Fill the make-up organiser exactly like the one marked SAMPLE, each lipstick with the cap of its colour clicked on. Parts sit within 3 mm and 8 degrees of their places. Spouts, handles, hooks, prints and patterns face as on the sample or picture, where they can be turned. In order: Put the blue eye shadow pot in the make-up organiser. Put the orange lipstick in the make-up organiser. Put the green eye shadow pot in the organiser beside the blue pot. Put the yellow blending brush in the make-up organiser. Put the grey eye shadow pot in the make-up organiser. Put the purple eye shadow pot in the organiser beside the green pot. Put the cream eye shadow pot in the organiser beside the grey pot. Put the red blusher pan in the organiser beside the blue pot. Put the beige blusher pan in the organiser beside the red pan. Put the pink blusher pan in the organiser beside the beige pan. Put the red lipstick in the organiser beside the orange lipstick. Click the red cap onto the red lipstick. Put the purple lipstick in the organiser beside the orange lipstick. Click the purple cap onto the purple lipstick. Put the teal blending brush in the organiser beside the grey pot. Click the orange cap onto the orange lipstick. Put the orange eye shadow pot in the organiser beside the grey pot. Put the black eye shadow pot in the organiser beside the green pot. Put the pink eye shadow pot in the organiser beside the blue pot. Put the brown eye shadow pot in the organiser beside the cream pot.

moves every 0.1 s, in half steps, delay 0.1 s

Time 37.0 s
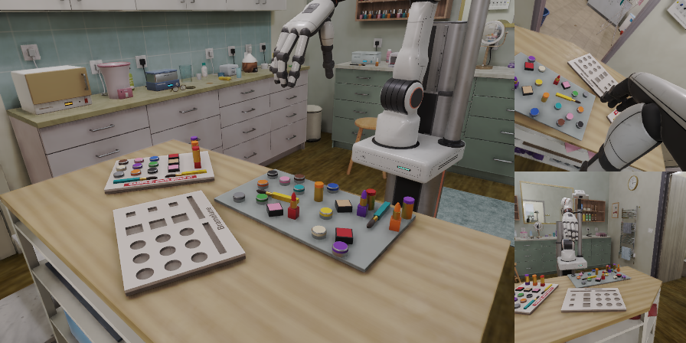C524 R535535484500600499425499434136t521485675i530648677m506649678r482650673l460647646e642479568

hold
B503498501
B512494505
R497500500 B524489509
B536484513
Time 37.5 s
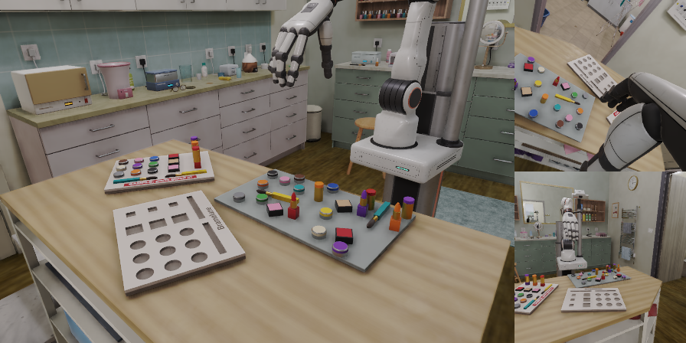C524 R533535483499600499425499433136t521484675i530648677m506649678r482650673l460647646e640479567

R496502499 B545480516
B552477519
B555476521
B556475521
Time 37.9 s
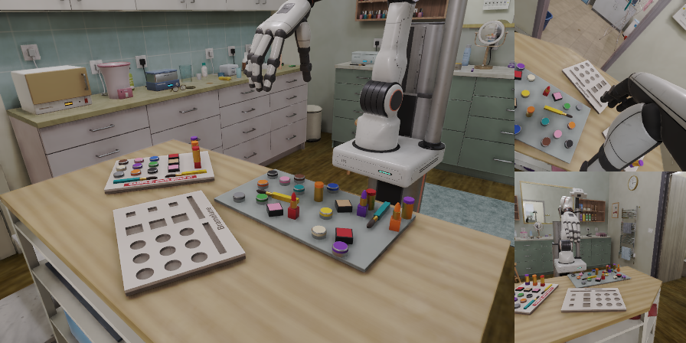C524 R516535470499600499429499430136t521484675i530648677m506649678r482650673l460647646e621479561

B555475521
B551477519
B545480517
B536484514
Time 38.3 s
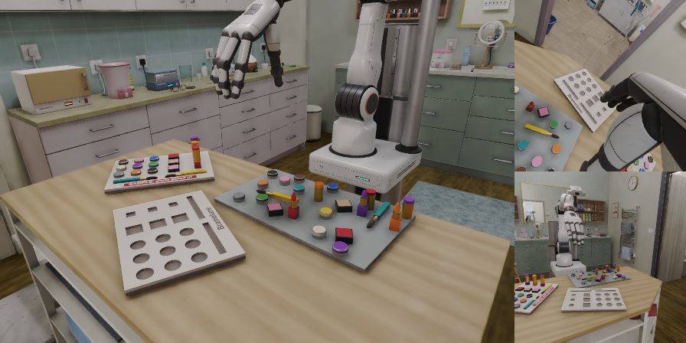C524 R497535455500600499433500425136t521484675i530648677m506649678r482650673l460647646e596479552

B524489510
B513494505
hold
hold
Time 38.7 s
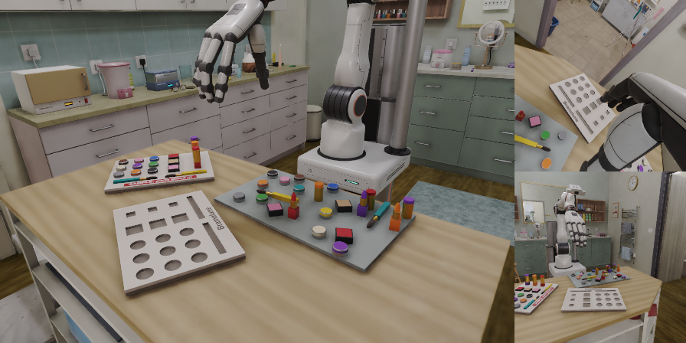C524 R490535448500600500435500424136t521484675i530648677m506649678r482650673l460647646e584479546

hold
hold
hold
hold
hold
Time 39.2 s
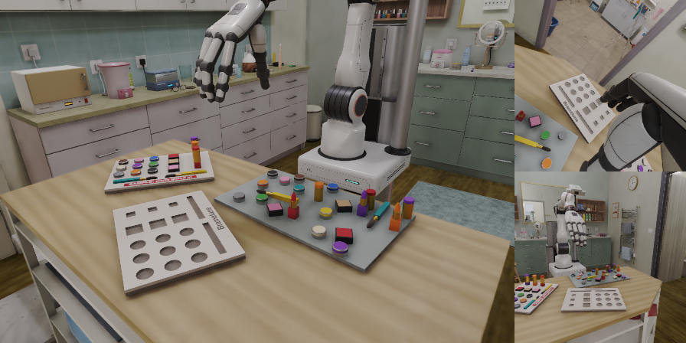C524 R491535448500600499435499424136t521484675i530648677m506649678r482650673l460647646e584479546

Rr500498500
Ri502500500m501500500r500472500l501489505
Ri503500500m502500500r501427480l505450508
Ri503500500m503500500r503414438l510415480
Rr503445427l509426439
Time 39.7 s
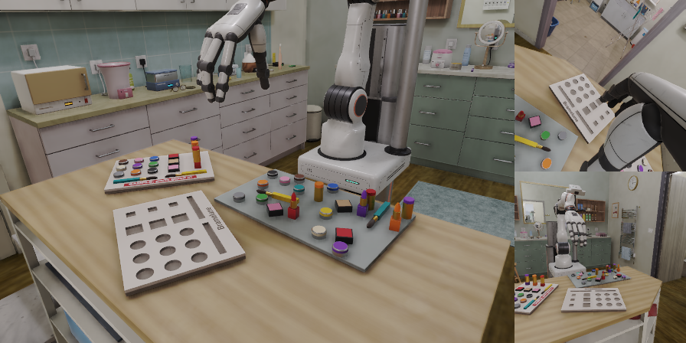C524 R491535448500600499435499424136t521485675i532648677m507649678r482612670l462627653e584479546

Rr502483452l506465439
Rl500496462
Rr501500497l500501491
Rt500502501i500494501m500497500r500501494l501501494
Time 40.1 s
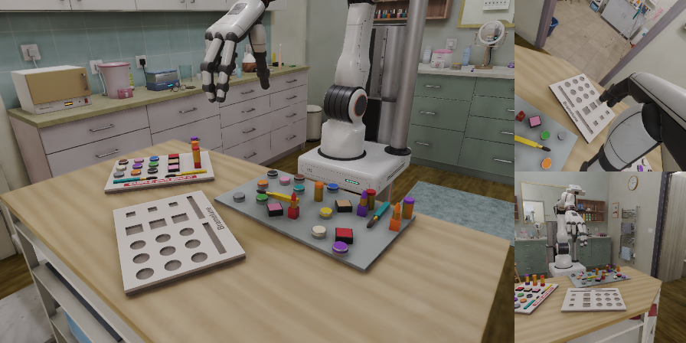C524 R491535448500600499435499424136t521484675i533648677m509649678r486556599l469554590e584479546

R500502500t500508501i500489501m500492500r500501495
R500508500501500499500t500513501i500486500m500488500
R504516499501502499500t500513501i500489500m500488500
R509522495500504500500i500489500m500488500
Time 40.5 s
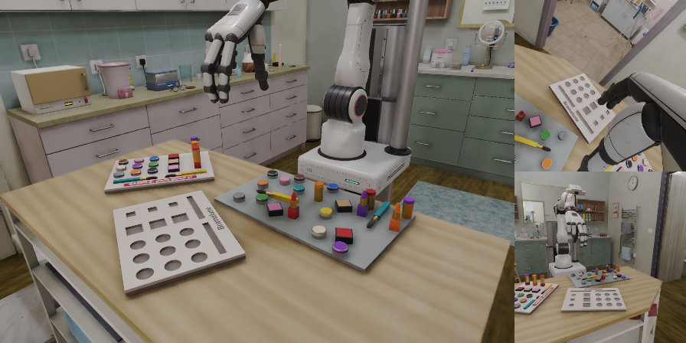C524 R491536448500600500435500424127t521491676i533636678m509641678r486557594l470555584e584479546

R519530488500506500500i501487500m500488500
R529536482500510500500i501488500m500488500
R541544471499516501500t500502498i500488500m500488500
R550548466499518501500t500508499i500488500m500488500
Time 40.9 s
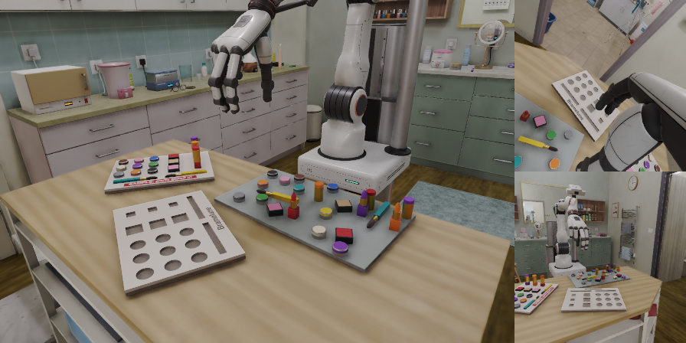C524 R495542446501600500431501427101t522500677i534620678m509625678r486557594l470555584e584479548

R557548465501520501500t500511500i500488500m500488500
R564548467500522500500t500512500i500488500m500488500
R568548471500522500500t500512500i500488500m500488500
R569548478500522500500t500511500i500489500m500488500
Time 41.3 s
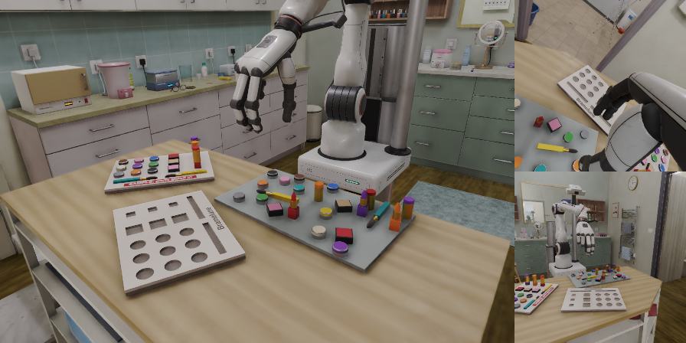C524 R507553438500600500421500439075t522511677i534605678m509609678r486557594l470555584e581479551

R572548487499522499500t500512500i500495500m500488500
R571548492499522499500t500511500i500496500m500495500
R572550500499524499500t500512500m500496500
R572550508499522499500t500512500
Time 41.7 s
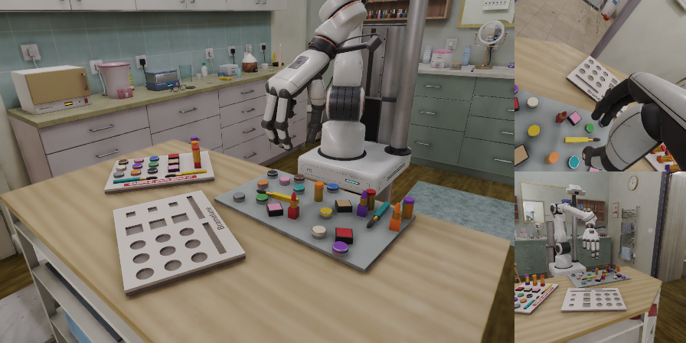C524 R523564434499600500412499453048t522526677i534595678m509595678r486557594l470555584e577479552

R567548523500522497500t500504499i499497499m500496499
R560548534500522497500t501519495i498490497m500490496r500501497l500501498
R553550538500520497500t500503500i500501500m500501500r500501500l500500501
R543550536501518499500t500509499i500498500m500498500r500500499l500500499
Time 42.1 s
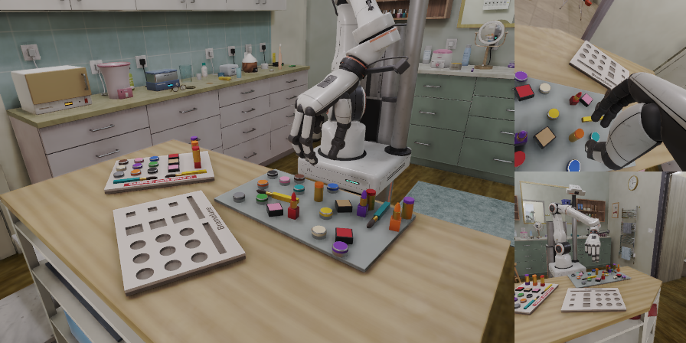C524 R538575438499600499405499469030t522539675i533590677m509590677r486557593l470556584e573479552

R532546530503514497500t499493502i501506501m500506502r500500501l500500501
R523542522502510496500t499496501i501503501
R514534512
R505526506
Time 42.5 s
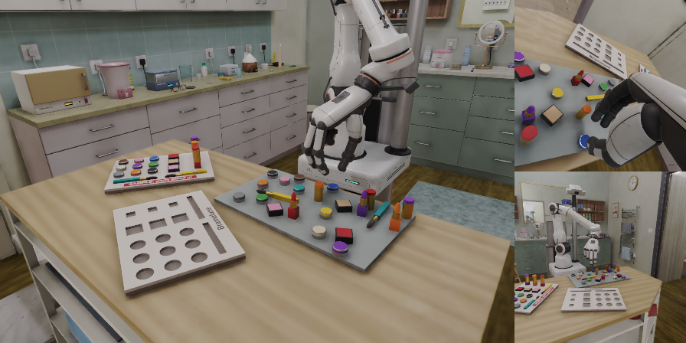C524 R545585445499600499402499480031t521540676i534592678m509593677r486557593l469556584e571479550

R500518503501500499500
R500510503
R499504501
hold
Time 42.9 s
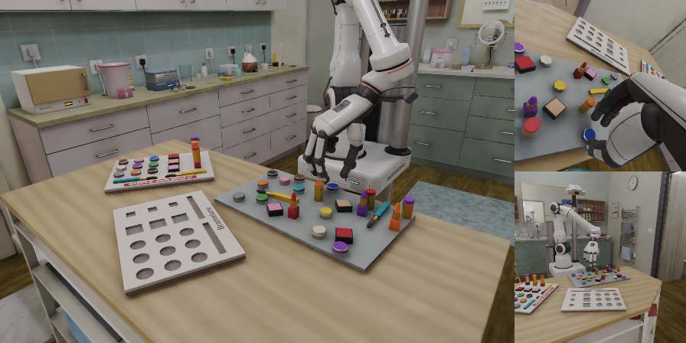C524 R546590445500600500402500481033t521539676i534594678m509594678r486557594l469556584e572478548

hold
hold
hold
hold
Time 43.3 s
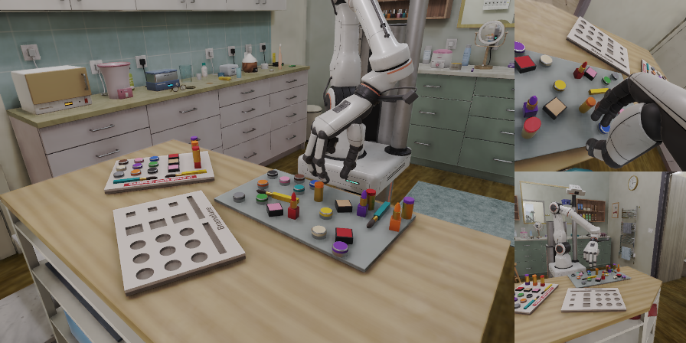C524 R546590445500600500402500481033t521539676i534593678m509594678r486557594l469556584e572478548

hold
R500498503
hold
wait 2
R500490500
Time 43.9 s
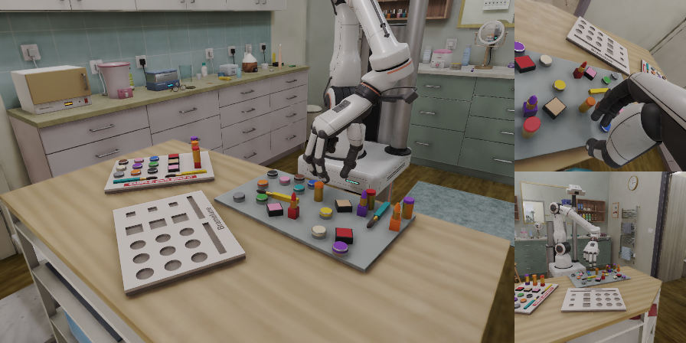C524 R546590446500600500402500481033t521539676i534593678m509594678r486557594l469556584e572478548

R499482501500502500500
R496476501500506500500
R496478501500512500500i500499500
R494484503500522500500t500501500m500499500
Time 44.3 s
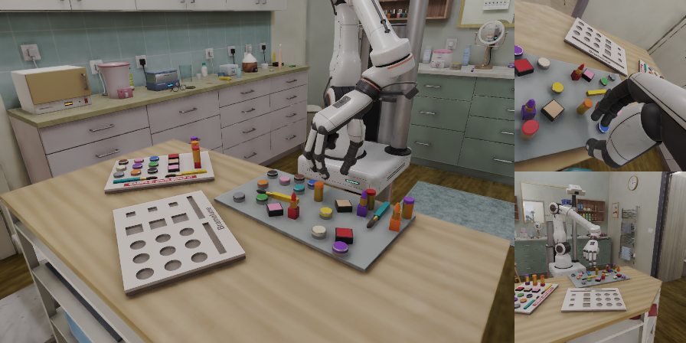C524 R546587446500600500402500482033t521539676i534593678m509594678r486557594l469556584e572478549

R494494505500530500500
R493500504500534500500
R491502505500536500500
R490500504500536500500
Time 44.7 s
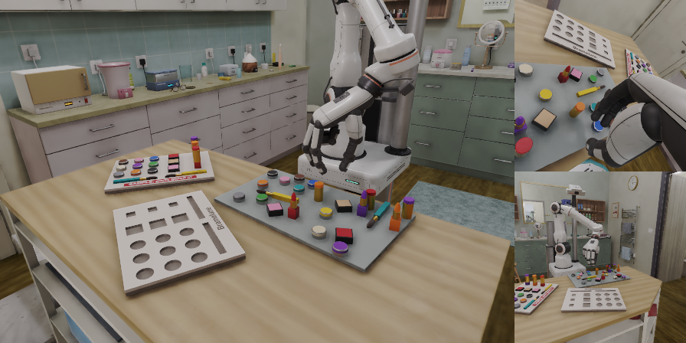C524 R545585446500600500400500503032t521540676i534593678m509593678r486557594l469556584e572478544

R490498504500536500500
R491500505503536500500
R491500505503536500500
R491500505500536500500
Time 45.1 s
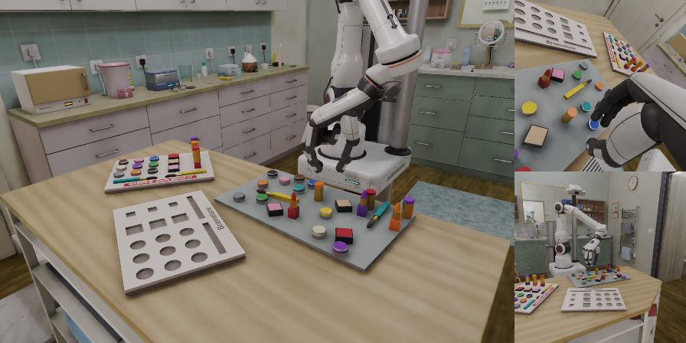C524 R543584447500600500405500531032t521540676i534593678m509593678r486557594l469556584e572477535

R491500505500534500500
R491500505500534500500
R491500505500536500500
R491500505500536500500
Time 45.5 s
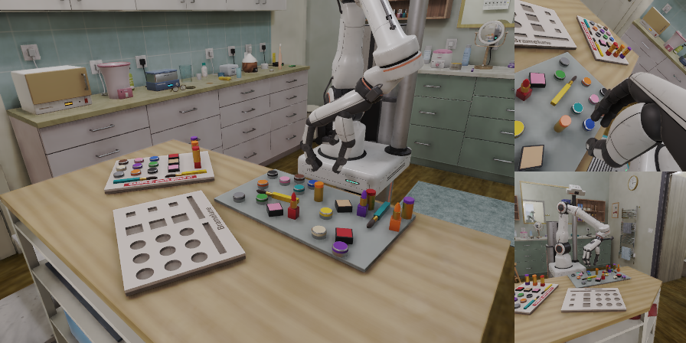C524 R541585448500600500417500555032t521540676i534593678m509593678r486557594l469556584e572478528

R491500505500536500500
R491500505500536500500
R491500505501534499500
R490500507501534499500
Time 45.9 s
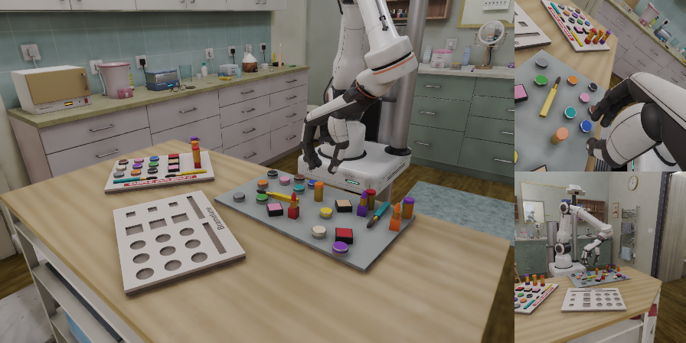C524 R540585449500600499435500576031t521540676i534593678m509593678r486557594l469556584e572479521

R490498507500536500500
R491498505500536500500
R493500507500536500500
R491500508500536500500
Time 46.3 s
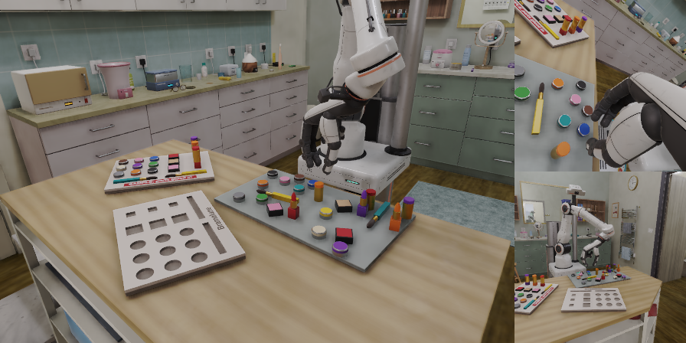C524 R538584450500600500458500591031t521540676i534593678m509593678r486557594l469556584e570480515

R491500505500534500500
R491500505500536500500
R490498507500536500500
R491500508500536500500
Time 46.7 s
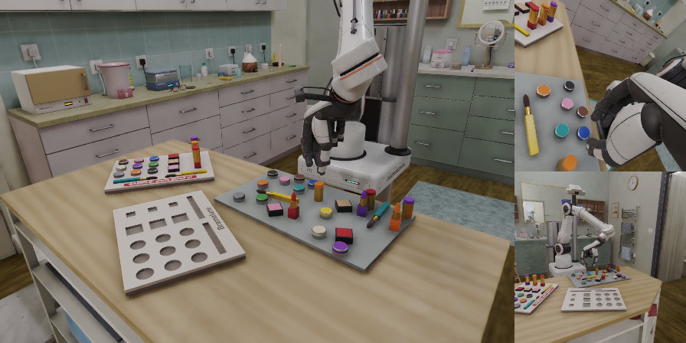C524 R536585450500600500485500599031t521540676i534593678m509593678r486557594l469556584e567481511

R491502505500536500500
R491508505499534499500
R493516507499534499500
R493524507500530500500
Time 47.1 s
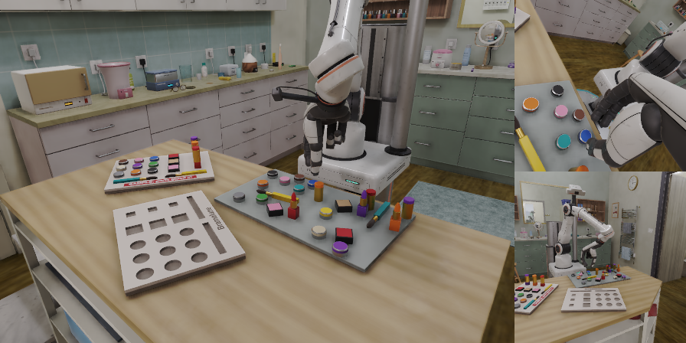C524 R534586451500600500512500599031t521540676i534593678m509593678r486557594l469556584e564482508

R494528505500524500500
R496522504500516500500
R498512504
R500506503497502500500
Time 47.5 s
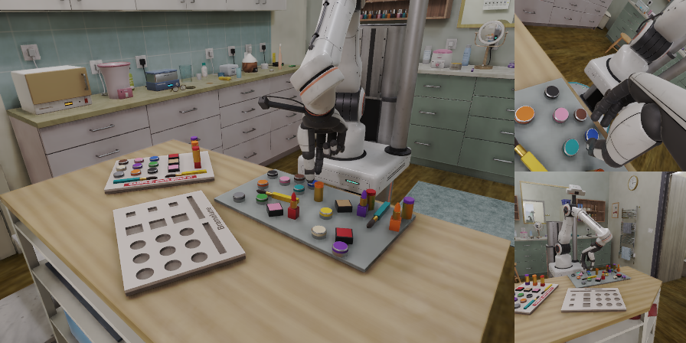C524 R533591452500600501531499595031t521540676i534593678m509593678r486557594l469556584e561483505

hold
hold
hold
hold
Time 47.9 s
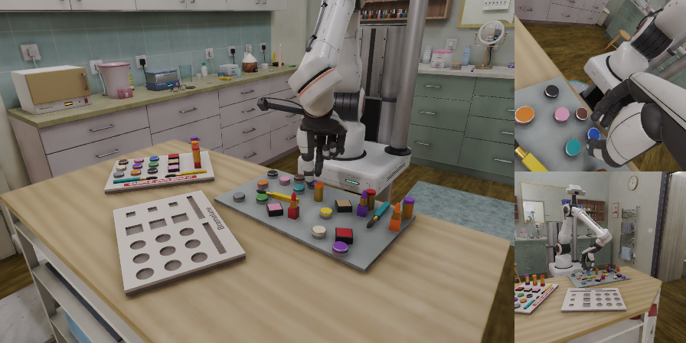C524 R533592452500600500532500595031t521540676i534593678m509593678r486557594l469556584e561483506

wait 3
R506506500
R510514499
R508520500
R503520500t500502500i500496500m500498500
R499514501t500504500i500494500m500496500
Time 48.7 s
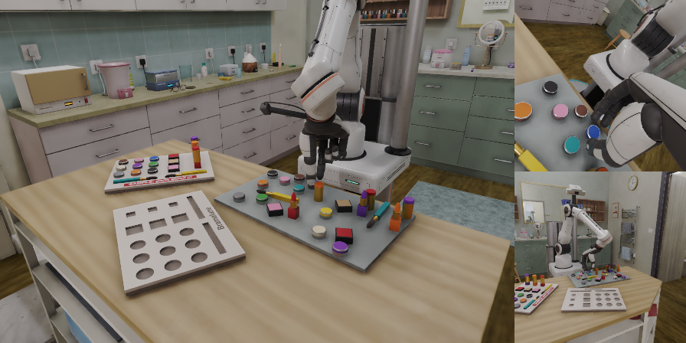C524 R535595452500600500532500595031t521540676i534593678m509593678r486557594l469556584e561484504

R500506503i500494499m500496500
R500502503t500504500i500495499m500496500
Rt500499500i499499500m500496500
Rt500501500i499499500m501500500
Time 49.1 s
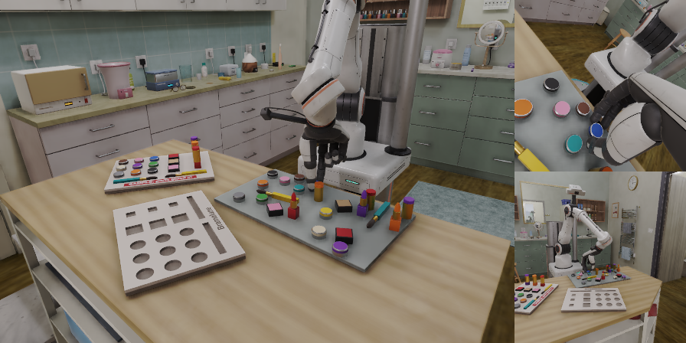C524 R535597452500600500532500595024t521543677i534587678m509589678r486557594l469556584e561484503

Rt501506498i499497499m500499499r500500498l501500498
Rt501510498i499496499m500499499r500500496l501501496
Rt501509498m500498499r500500496
R500496503i499495499m500497499r500500496l501501496
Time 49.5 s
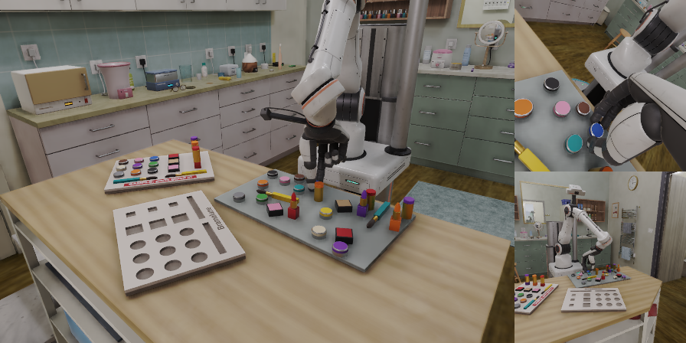C524 R535597452500600500532500595023t521544676i534587678m509588677r486557591l470556582e561484503

R499488501m500496499r500500496l501501497
R497478500r500501496l500501497
R486468494500494500500r500501496l500501497
R471462483500486500500
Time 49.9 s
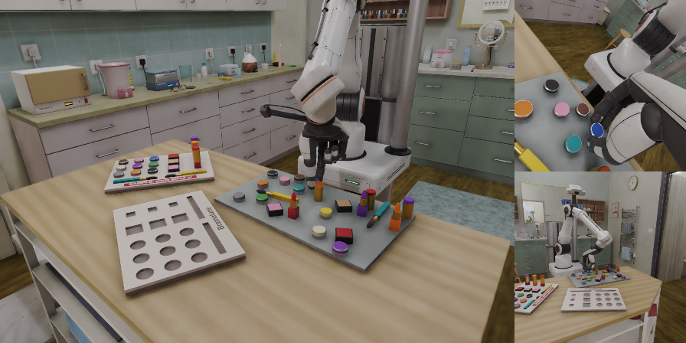C524 R534595451500600500532500595022t521544676i534587678m509588678r486557586l470558578e561484504

R452472471501478499500t500509498i499494498r499501496l500501497
R436486461501470499500t501510498m500496498r499501496l500501497
R425498455501466501500t501511497i499493498m500495498l500501497
R422500452500464503500r500502498
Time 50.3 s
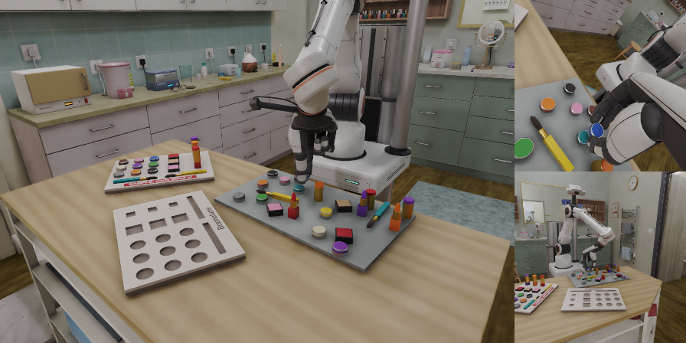C524 R525589445501600500516500599022t521544676i533587678m509587678r486559582l469559574e559486500

R418500450499462501500
R419500452499462501500r500502499
R421500450500462503500
R421500450498462504500
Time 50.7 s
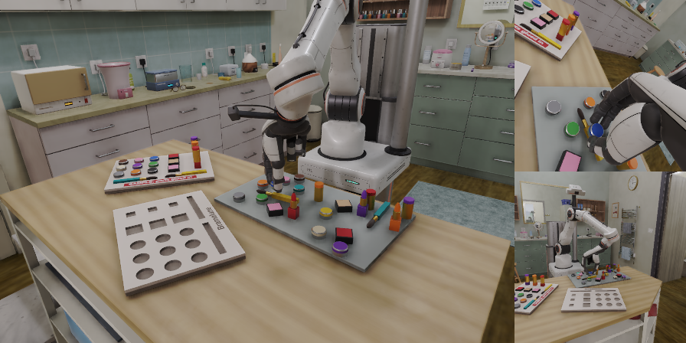C524 R507589435502600501489500599021t521544676i534586678m509587677r486560580l469560572e554492491

R420500453497464503500
R420498453497462503500
R421498450499462501500
R419498449499462501500
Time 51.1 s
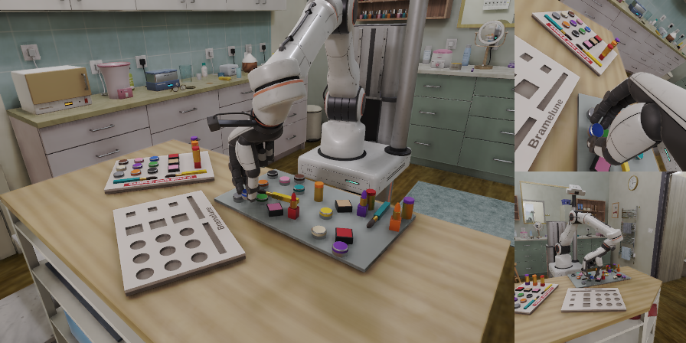C524 R490589424501600501462500592021t521544676i534586678m509587677r486561580l469560572e549498484

R418500450497462503500
R419500452497462503500
R422498452497462503500
R419498452497462503500
